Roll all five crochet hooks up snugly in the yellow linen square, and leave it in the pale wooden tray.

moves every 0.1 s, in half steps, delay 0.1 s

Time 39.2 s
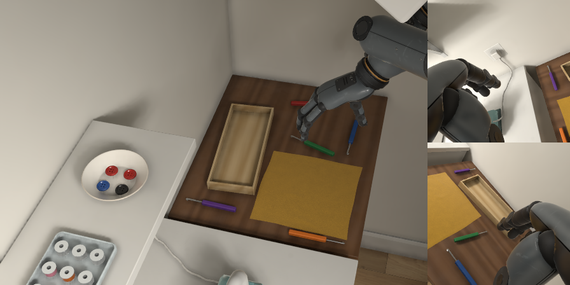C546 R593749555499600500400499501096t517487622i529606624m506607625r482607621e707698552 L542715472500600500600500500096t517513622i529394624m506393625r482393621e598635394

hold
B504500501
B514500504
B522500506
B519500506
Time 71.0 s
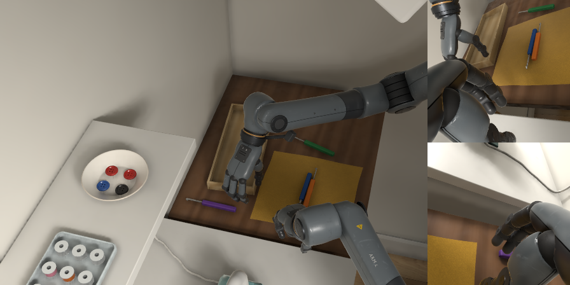C546 R497802503509600502437508422044t517517623i526577625m506577625r485577621e595757537 L525788453501600500534500406034t516479623i526428624m506428625r485428621e574739351

R449504485494450513500e428432478
R462502491495464510500e443440479
R480500499498482505500
hold
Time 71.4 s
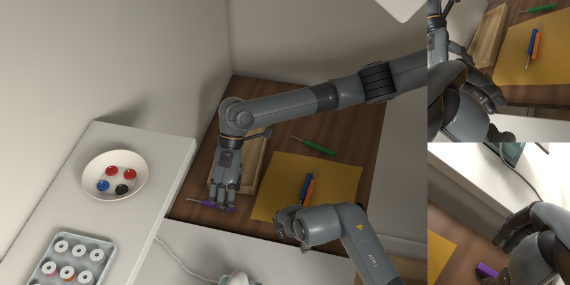C546 R487803500501600500466501406044t517517623i526577625m506577625r485577621e580743532 L525788453501600500534500406034t516479623i526428624m506428625r485428621e574739351

hold
R501500502
hold
R497510499t500506500i500495500m500494500r500496500
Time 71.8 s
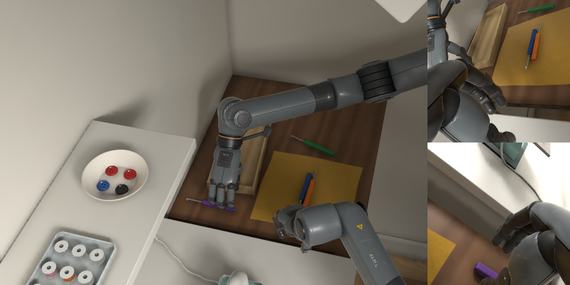C546 R487803500501600500466500406044t517517623i526577625m506577625r485577621e578742531 L525788453501600500534500406034t516479623i526428624m506428625r485428621e574739351

R495526498
R493534498i500495500m500494500r500496500
R496534500t500504500i500495500m500494500r500496500
R498530501t500504500i500495500m500494500r500496500
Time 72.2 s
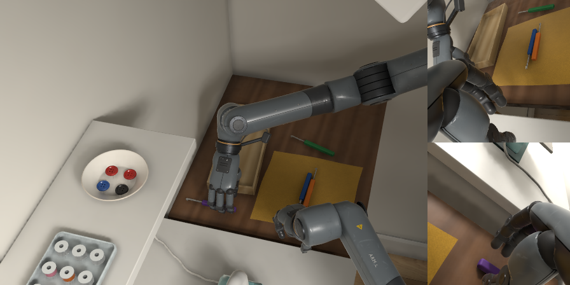C546 R486809500501600500466500406032t517522624i526572625m506571625r485573621e576740528 L525788453501600500534500406034t516479623i526428624m506428625r485428621e574739351

R500528500i500495500m500494500r500496500
R500520500t500504500i500495500m500494500r500496500
Rt500504500i500495500m500494500r500496500
Rt500504500i500495500m500494500r500496500
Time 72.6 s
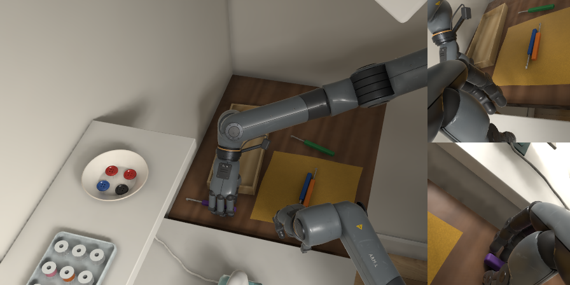C546 R486813500501600500467500406021t517526624i525565625m506563625r486568621e574738523 L525788453501600500534500406034t516479623i526428624m506428625r485428621e574739351

Rt500504500i500495500m500494500r500496500
Rt500505500i499495500r500496500
Rt500505500i500495500r500496500
Rt500502499i500499499r500495500
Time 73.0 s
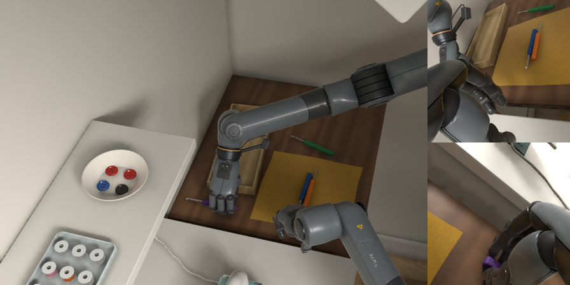C546 R486813500501600500466500406012t517530624i525559625m506558625r486563621e574738523 L525788453501600500534500406034t516479623i526428624m506428625r485428621e574739351

Rt501506498i500498499m500497499r501490500
Rt501511497i500496498m500496498
Rt501513497i500494498m500495498
R501502502i499493498r500498499
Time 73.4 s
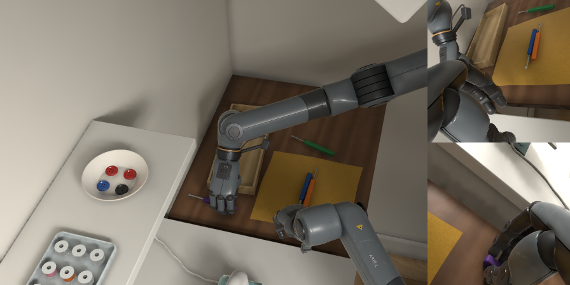C546 R486814500501600500467500406009t517532623i525558624m506557625r487555621e574738523 L525788453501600500534500406034t516479623i526428624m506428625r485428621e574739351

Ri499492498m500495498r500498499
hold
R502486499500502500500t500511496r500499500
R504458500500504500500
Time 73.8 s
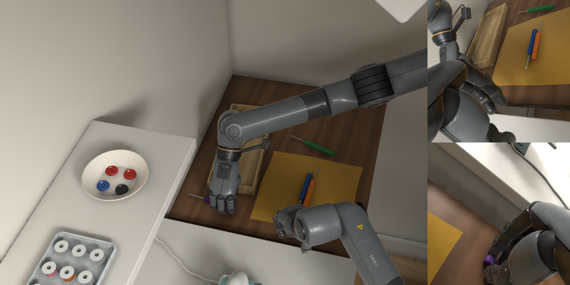C546 R486813500501600500466501406008t517532624i524557625m506556625r487554621e574737523 L525788453501600500534500406034t516479623i526428624m506428625r485428621e574739351

R517446504501516497500
R536460505505534492500
R552476506506548487500
R560482505508558486500
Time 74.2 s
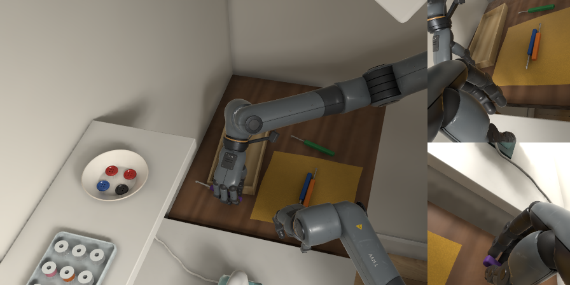C546 R491804501505600502450505413008t517532623i524557624m506556625r487555621e583748534 L525788453501600500534500406034t516479623i526428624m506428625r485428621e574739351

R564488505509564484500i500494498r500498499
R567492507509566484500
R567496509509566484500
R567502509508566482500
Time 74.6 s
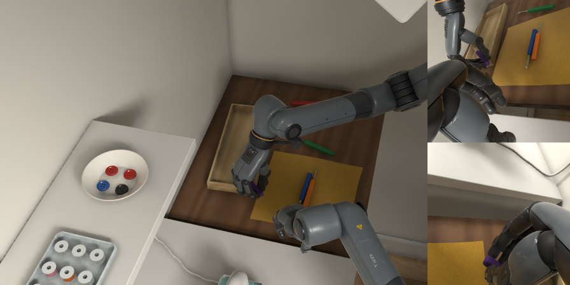C546 R505802503517598503417516446008t517532623i524557625m506556625r487554621e599759540 L525788453501600500534500406034t516479623i526428624m506428625r485428621e574739351

R567506509510566481500
R567510509511566483500
R566516509511564483500
R557520508509556484500
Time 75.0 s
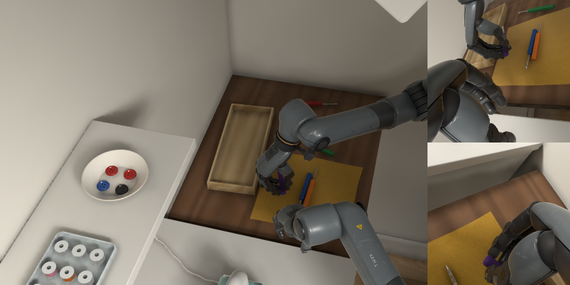C546 R520803504529596497404529493008t517532623i524557625m506556625r487554621e611767539 L525788453501600500534500406034t516479623i526428624m506428625r485428621e574739351

R545524506508544486500
R527536503505526492500
R508540499
R502526499
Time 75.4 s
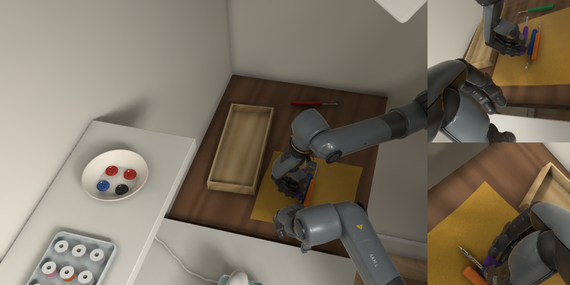C546 R528809505534594492409535520008t517532623i524557625m506556625r487554621e618770535 L525788453501600500534500406034t516479623i526428624m506428625r485428621e574739351

R500508500
hold
hold
R500502500t500508498i500495498m500497499
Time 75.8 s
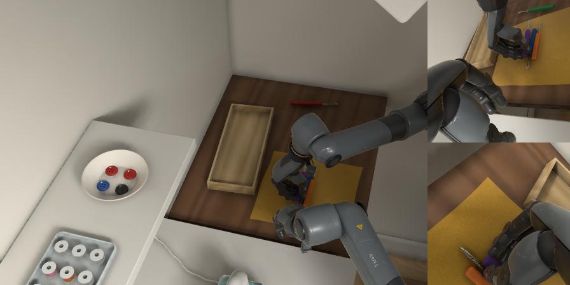C546 R528811505535593493409535520008t517532623i524557624m506556624r487554621e618771535 L525788453501600500534500406034t516479623i526428624m506428625r485428621e574739351

Rt500502500i500499500m500499500r500499500
Rt500499500i500501500m500501500r500501500
Rt500499500i500502500m500502500r500502500
R501500502t500499500i500502500m500502500r500503500
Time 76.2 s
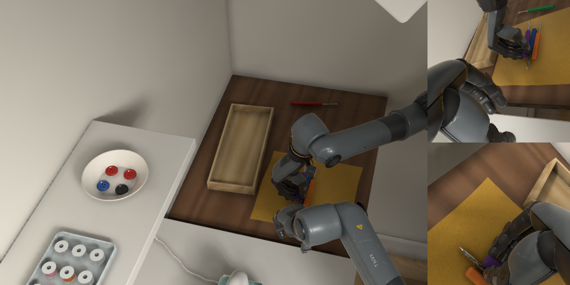C546 R528811505535593493409536520010t517530624i524558625m506556625r487555621e618771535 L525788453501600500534500406034t516479623i526428624m506428625r485428621e574739351

R501494502t500498500i500503500m500503500r500503500
R502474510501506502500t500494500i501508500m500508500r499508500
R504456526503512501500t500489500i501513500m500514500r499512500
R510464560506526504500t500487500i501515500m500515500r499516500
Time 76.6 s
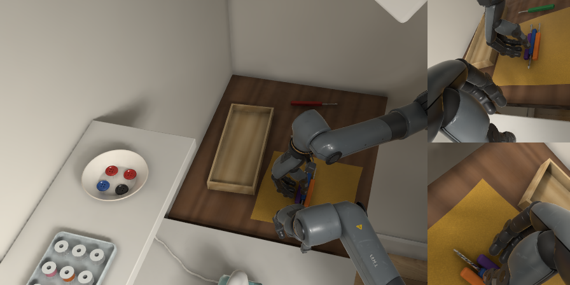C546 R529808507534594492409535523020t517526624i525564624m506563625r486561621e618771535 L525788453501600500534500406034t516479623i526428624m506428625r485428621e574739351

R515480591509540507500t500491500i501511500m500512500r499514500
R520490608511548506500t500497500e537500524
R521490610511550506500e533498524
R521492610511550506500
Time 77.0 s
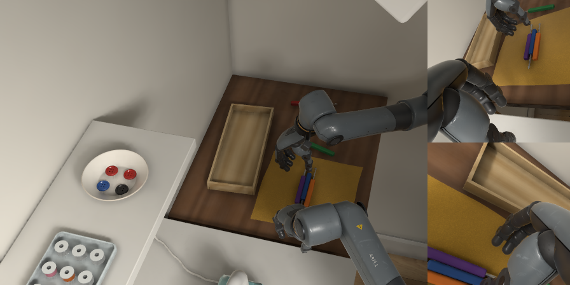C546 R532803526527596489419528551044t517516624i526577625m506577625r485577621e624771539 L525788453501600500534500406034t516479623i526428624m506428625r485428621e574739351

R520494608514550508500
R520494608514550508500
R521496610513550506500
R521498610511550506500
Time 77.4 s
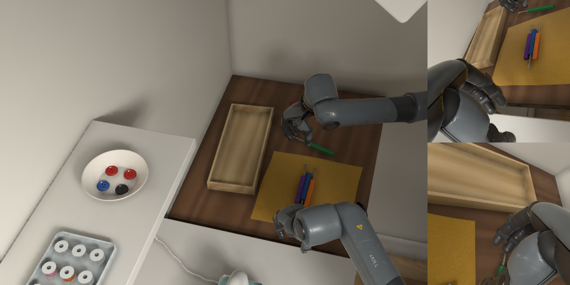C546 R536802550517598489442519580044t517517624i526577625m506577625r485578621e630771542 L525788453501600500534500406034t516479623i526428624m506428625r485428621e574739351

R520502608512550508500e508494514
R520504608514550508500e502492516
R520502608514548508500e495492515
R520502608514548508500e490494512
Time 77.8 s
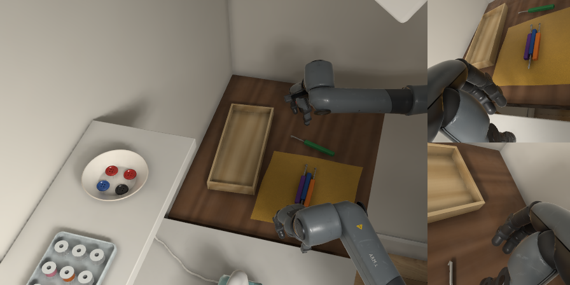C546 R540802574507599493475509597044t517517624i526577625m506577625r485578621e631770544 L525788453501600500534500406034t516479623i526428624m506428625r485428621e574739351

R518504602511548506500e483492513
R513504585510540505500
R511502562508528505500
R507502534505516502500
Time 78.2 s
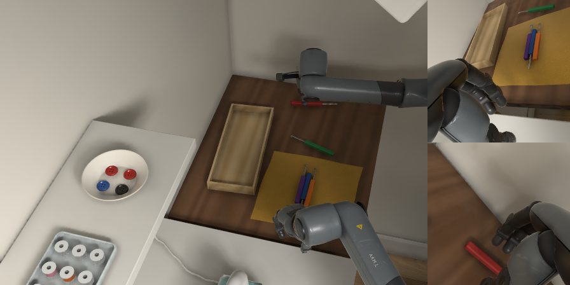C546 R543803594501600498507501600044t517517624i526577625m506577625r485578621e628768547 L525788453501600500534500406034t516479623i526428624m506428625r485428621e574739351

hold
hold
hold
hold
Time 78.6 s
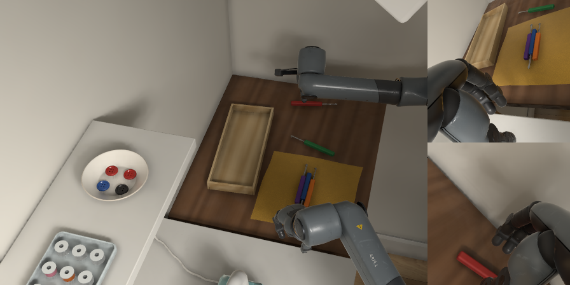C546 R544803597501600500512500599044t517517624i526577625m506577625r485578621e627767548 L525788453501600500534500406034t516479623i526428624m506428625r485428621e574739351

R498518501500502500500t500503500i500497500m500497500r500497500
R497534503500504500500t500506500i500495500m500495500r500495500
R497538503501504502500m500495500r500495500
R498532501t500504500i500495500m500494500r500495500
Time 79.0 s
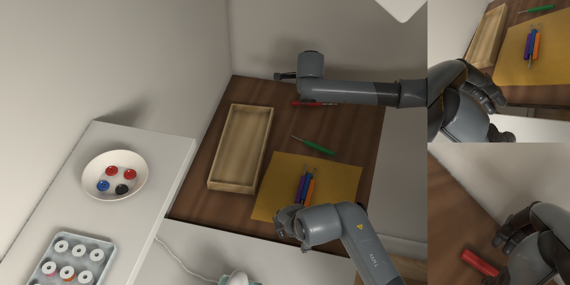C546 R543807597501600500513500599036t517521624i526573625m506574625r485574621e627768547 L525788453501600500534500406034t516479623i526428624m506428625r485428621e574739351

R502530499t500504500i500495500m500494500r500495500
R502526499t500504500m500494500r500495500
R502516499t500504500i500495500m500494500r500495500
Rt500504500i500495500m500494500r500495500
